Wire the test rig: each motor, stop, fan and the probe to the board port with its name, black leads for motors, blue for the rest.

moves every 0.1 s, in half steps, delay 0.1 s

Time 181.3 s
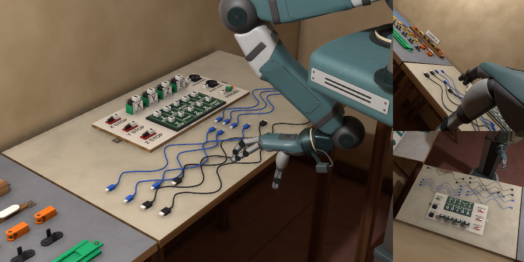C529 R535690543454588511417453531096t515488623i521606624m504606625e524594551

hold
B500500497
B500500488
B500500476
B500500463
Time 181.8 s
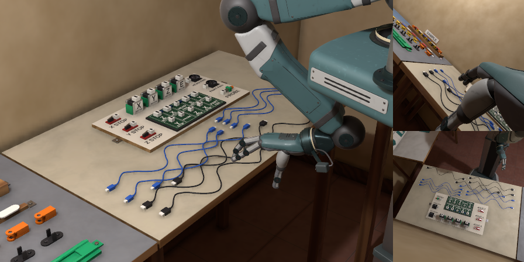C529 R535690544454588512418453532096t515488623i521606624m504606625e525594552

R501500503 B500500451
B500500441
B500500433
B500500427
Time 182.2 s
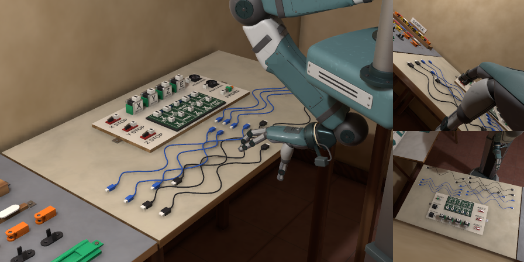C529 R541690555456588518423453544096t515488623i521606624m504606625e531594563

B500500422
B500500418
R502500501 B500500417
B500500418
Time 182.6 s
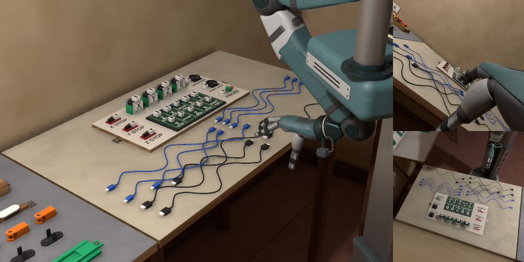C529 R552690570462588528435453560096t515488623i521606624m504606625e543593580

B500500421
R500500500500500500500 B500500425
B500500432
B500500441
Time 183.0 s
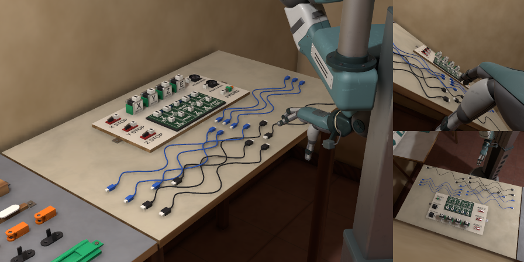C529 R566690583469588535450453573096t515488623i521606624m504606625e560594594

B500500451
B500500462
B500500474
B500500486
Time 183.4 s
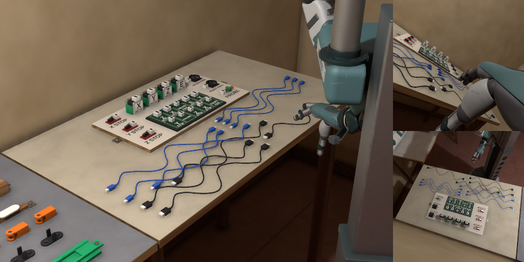C529 R575690588474588539460453579096t515488623i521606624m504606625e572594600

R498500499 B504500496
B514500500
R500500500 B529500501
B543500500
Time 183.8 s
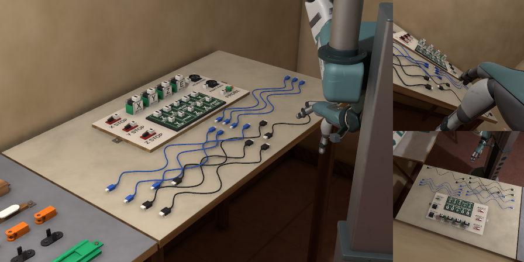C529 R577690591474588540461453579096t515488623i521606624m504606625e574594603

B554500500
B561500500
B564500500
B564500499
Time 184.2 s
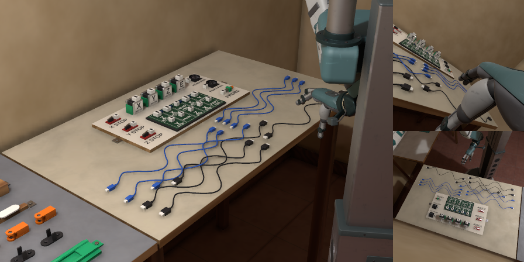C529 R580690614474588540461453579096t515488623i521606624m504606625e577594624

B560500499
B552500499
B541500500
B527500500
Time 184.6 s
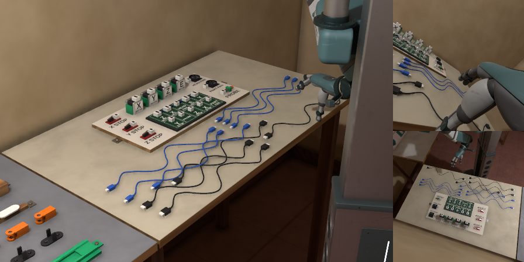C529 R583690638474588539461453579096t515488623i521606624m504606625e580594648

B513500500
B503500505
B499500514
B499500527
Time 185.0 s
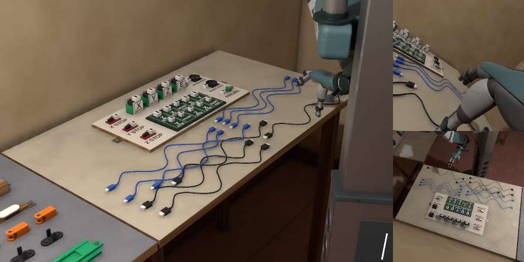C529 R583690642474588539461453579096t515488623i521606624m504606625e581594655

R499500502500500500500 B500500538
B500500549
R498500499 B500500559
B500500567
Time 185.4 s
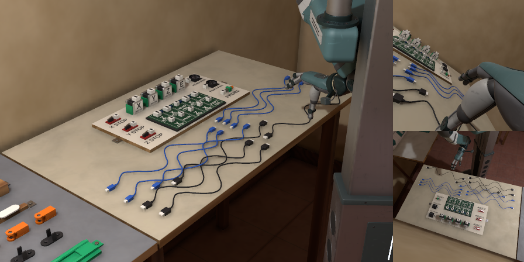C529 R575690637469588536452453574096t515488623i521606624m504606625e573593651

B500500573
B500500578
B500500582
B500500584
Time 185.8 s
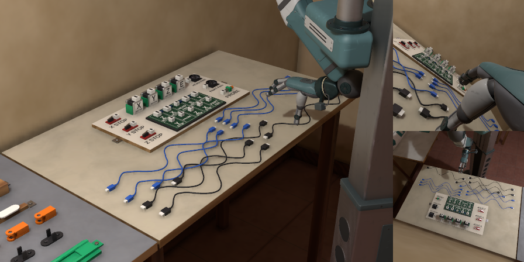C529 R561690626462588529437453562096t515488623i521606624m504606625e557594639

B500500584
B500500582
B500500579
B500500575
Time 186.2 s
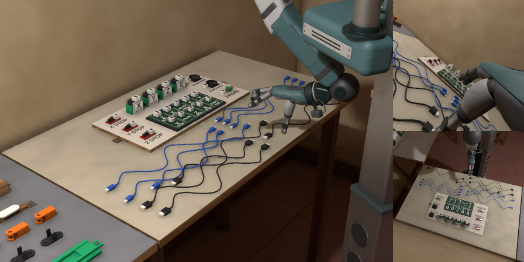C529 R549690611457588519424453546096t515488623i521606624m504606625e542594622

B500500568
B500500560
B500500550
B500500540
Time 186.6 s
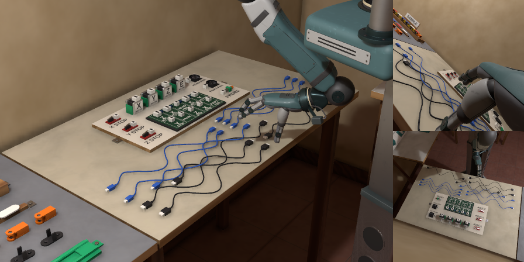C529 R542690596454588511417453531096t515488623i521606624m504606625e532594606

B500500529
B500500518
hold
hold
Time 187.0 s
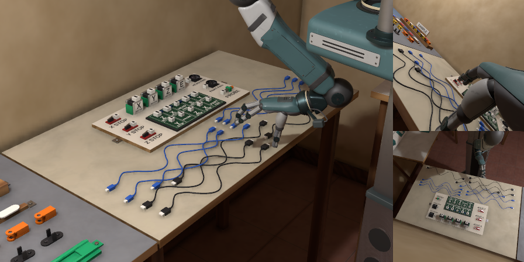C529 R540690590453588507415453524096t515488623i521606624m504606625e529594598

R502500501
hold
hold
hold
hold
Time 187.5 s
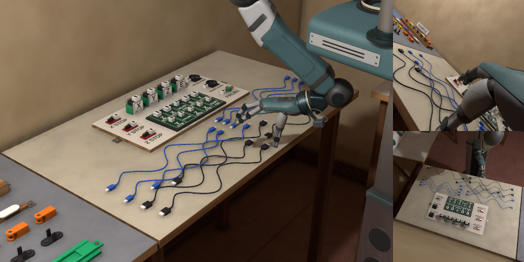C529 R540690591453588507415453524096t515488623i521606624m504606625e529594598

Ri499500500m500490500
Ri497500500m500466493
Ri495500500m501445471
Ri495500500m502449457
Rm502471460
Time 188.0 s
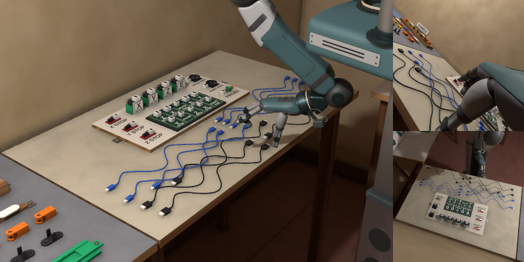C529 R540690591453588507415453524080t515488623i518605624m504561610e529594598

hold
Rm500498491
Rm500499494
hold
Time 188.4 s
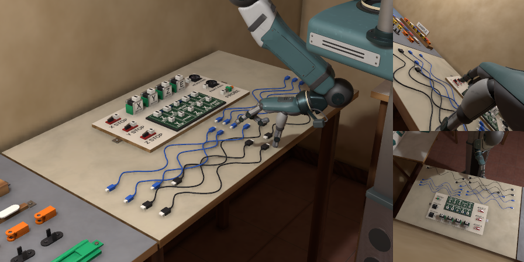C529 R540690591453588507415453524072t515488623i515605624m506544578e529594598

hold
hold
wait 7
R497498505497502489500t500504501i500492501
R495496509494504477500t500512502i500483502
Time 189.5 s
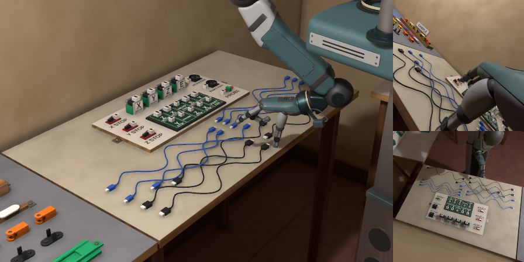C529 R540690591453588507415453524072t515488623i515605624m506543574e529594598

R493494512494504469500t500511501i500484501
R494494515493504467500t500513500i500487500
R494494515492504464500t500510500i500488500
R494496515490506463500t500511500i500487500
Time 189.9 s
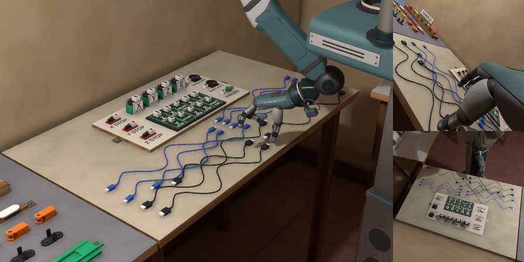C529 R540689593471595504409471528050t515500625i515588625m506543574e528579600

R494496515490506463500t500513500i500488500
R494494520490506468500t500511500i500488500
R497490532497510485500t500510500i500488500
R500488547502516505500t500509500i500495500
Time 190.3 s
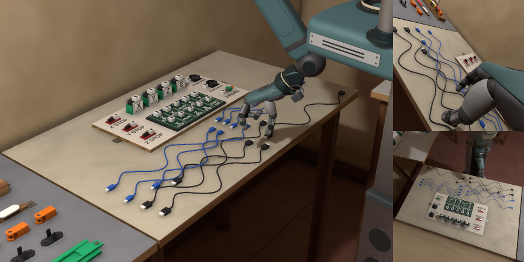C529 R539689596495600498406496533029t515514625i515573625m506543574e530560603

R500486559508520520500t500510500i500495500
R500486564512520524500t500510500
R501486566513520523500t500504499i500492499
R498486572511520517500t500504500i500498500
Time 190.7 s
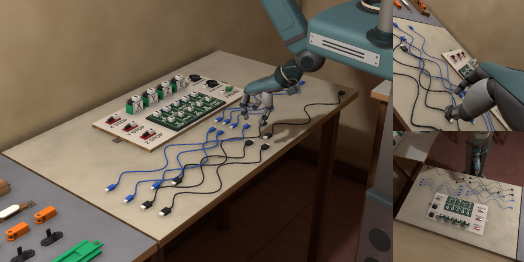C529 R539686607486599503411486544015t515525625i516566626m506543574e533561614

R493482585504524502500t500507498i500493498
R490478599495524488500t501516496i502486495m500500497
R491476606488524480500t500501500i500502500m500501500
R492476609485524476500i499507502
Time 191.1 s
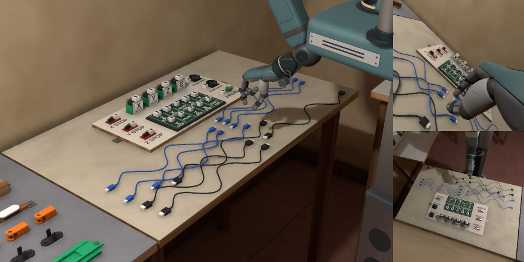C529 R537682623484598509420482557002t516533623i516558624m506543573e541555625

R490474612483522477500m500500502
R490474612483520477500
R492476604484516480500
R495480590484514483500
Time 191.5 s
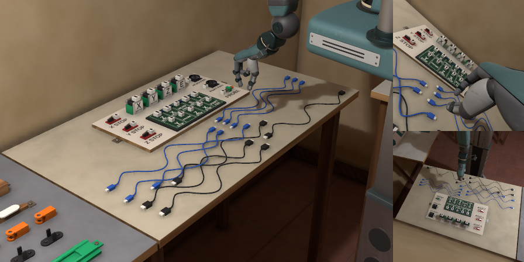C529 R535678645500600498429501570009t515530624i515564625m506544574e555537632

R499486556490508488500
R501494523
hold
hold
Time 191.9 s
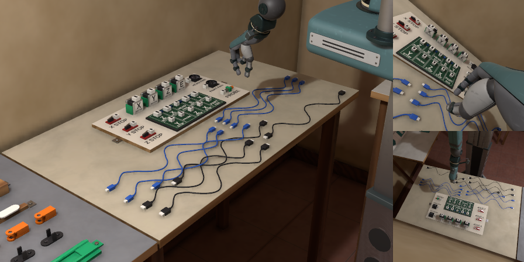C529 R535675657508599491434512574009t515530624i515564626m506543574e561532634

hold
hold
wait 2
Re506500494
R500498500e506500492
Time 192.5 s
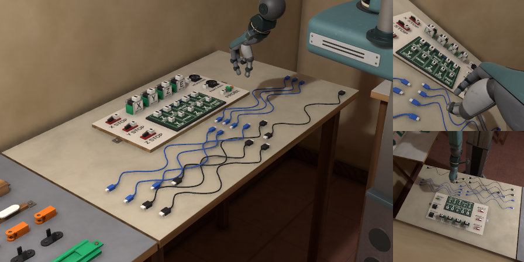C529 R535675657508599491434512574009t515530624i515564626m506543574e561532634

Re516502483
Re517502482
Re512500486
Re511504488
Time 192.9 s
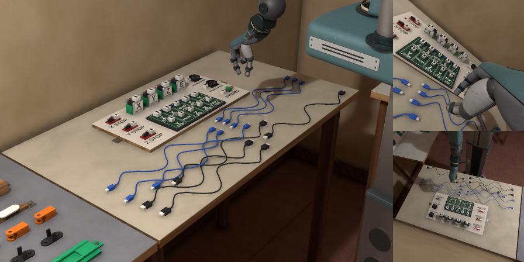C529 R535674657508599491434512574009t515530624i515564626m506543574e562532633

Re512504486
Re512504486
Re512504486
Re512504486
Re512504486
Re512504486
Re512504486
Re512504486
Re512504486
Re512502486
Re512502486
Re512504486
Re512504486
Re512504486
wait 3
R500506500e500506500
R500520500e500520500
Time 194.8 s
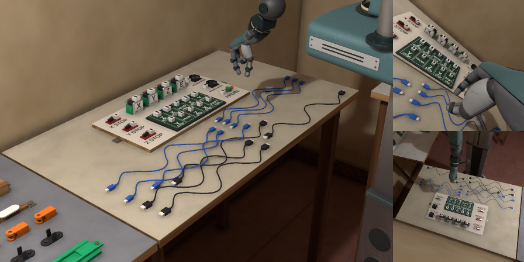C529 R535674657508599491434512574009t515530624i515564626m506543574e562532633

R500538500e500538500
R500550500e499550502
R500556500e496556503
R500554500e496554503
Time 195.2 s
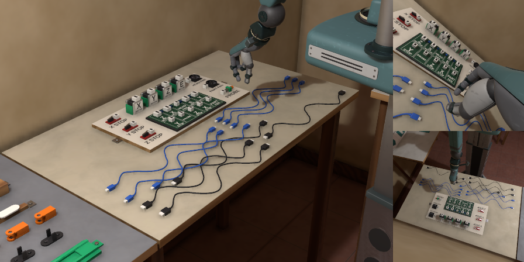C529 R535682657508599491434512574009t515530624i515564626m506543574e561539633

R500550500e499550502
R500544500e500544500
R500542500e501542498
R501536498e504536497
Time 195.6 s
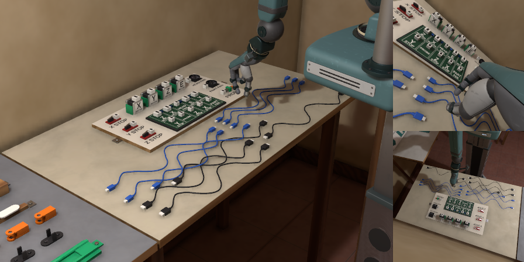C529 R535692657508599491434512574009t515530624i515564626m506543574e561549633

R501524498e506524494
R500508500
hold
hold
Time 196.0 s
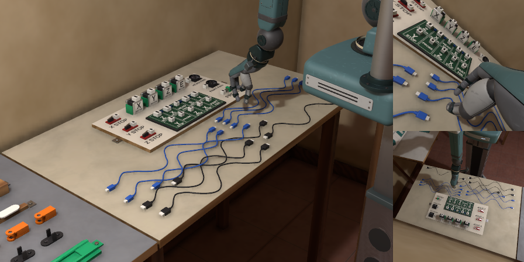C529 R535697657508599491434512574009t515530624i515564626m506543574e562554633

hold
hold
R486502501504496502500
R470504502509490505500
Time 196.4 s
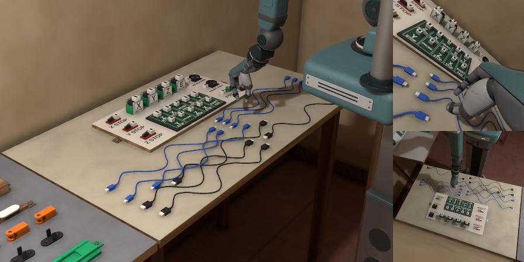C529 R535697657508599491434512574009t515530624i515564626m506543574e562554633

R455512503512486507500
R451520503514484508500
R456528502512486507500
R468530501511490506500
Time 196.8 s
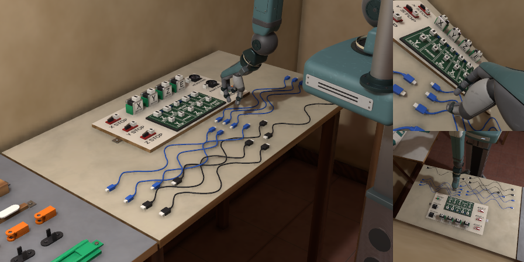C529 R527699658505600499427504568009t515530624i515564626m506543574e558558632

R482520500
hold
R498500499
hold
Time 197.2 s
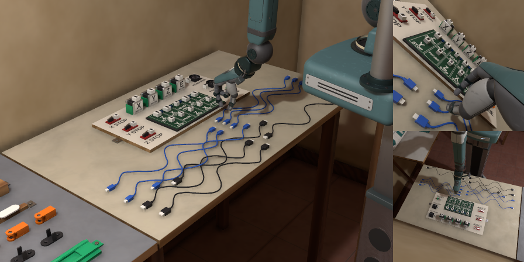C529 R522703659502600504424499565009t515530624i515564626m506543574e554563632

R498502499
R494508499500500500500
R488516498499500502500
R479524498499498502500
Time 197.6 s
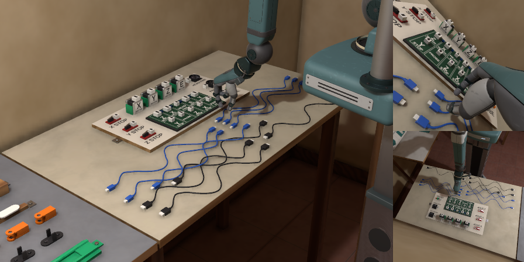C529 R522704658502600504424499565009t515530624i515564626m506543574e554564632

R474528498
R481530497
R490526497
R496522500500500500500
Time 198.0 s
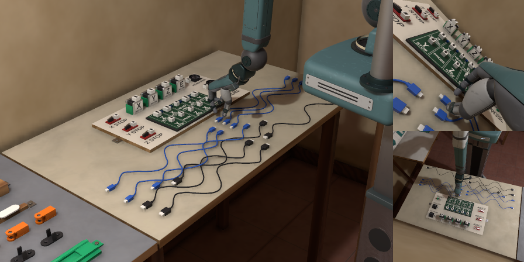C529 R517709658501600503423499564009t515530624i515564626m506543574e551570632

R498518499
R496510503
R495506504
R495504504
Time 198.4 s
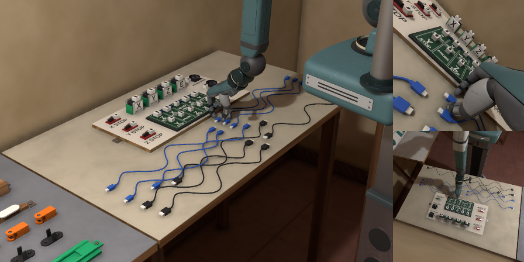C529 R517713658501600503423499564009t515529624i515564625m506543574e550573633

R496506503
R499506502
R504504497t500502500
R504500497
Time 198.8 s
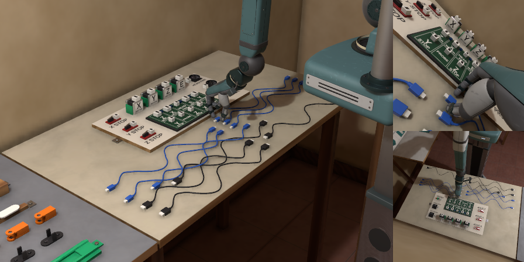C529 R516713659501600503423499564010t515528624i515563625m506543574e550573633

R503496499
Rt500501500
hold
Rt500499500
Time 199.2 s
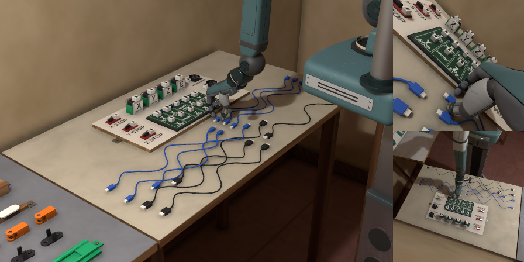C529 R516712658501600503423499564009t515530624i515564626m506543574e550573633

Rt500499500
hold
R500502500
R500506500
R500508500
R500500500
Rt500501500
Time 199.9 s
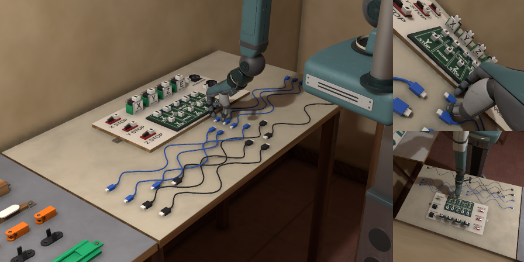C529 R516713658501600503423499564010t515529624i515564626m506543574e550573633

hold
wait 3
Rt500501500i500498500
R501502498t500505500i500495500
Ri500494500
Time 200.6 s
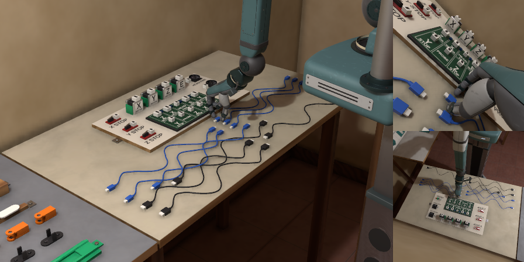C529 R516713658501600503423499564009t515530624i515563626m506543574e550573633

Rt500505500i501494500
Rt500505500i501494500
R500496500t500503500i501493500
R500490500t500503499i501495498
